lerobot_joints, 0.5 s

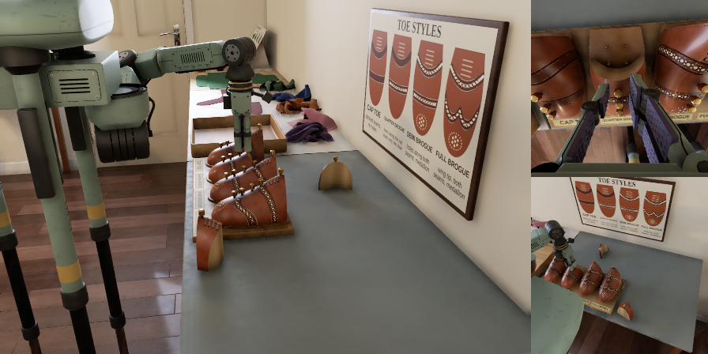R joints -99 102 68 130 67 98 -31, 510 174 921, 0 0 -100, -7 -100 0, 26. Torso joints 594. Base. Camera 405 -995 1312, 13 91 -39, 99 -15 -1
{"j1.pos": -99.3, "j2.pos": 102.0, "j3.pos": 68.0, "j4.pos": 130.2, "j5.pos": 66.6, "j6.pos": 98.5, "j7.pos": -31.0, "grip.pos": 22, "t1.pos": 593.7, "forward.pos": 0.0, "left.pos": 0.0, "turn_left.pos": 0.0}

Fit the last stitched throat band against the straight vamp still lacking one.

{"j1.pos": -79.0, "j2.pos": 103.6, "j3.pos": 72.8, "j4.pos": 113.4, "j5.pos": 70.5, "j6.pos": 100.1, "j7.pos": 8.3, "grip.pos": 22, "t1.pos": 594.5, "forward.pos": 0.0, "left.pos": -0.3, "turn_left.pos": 0.0}
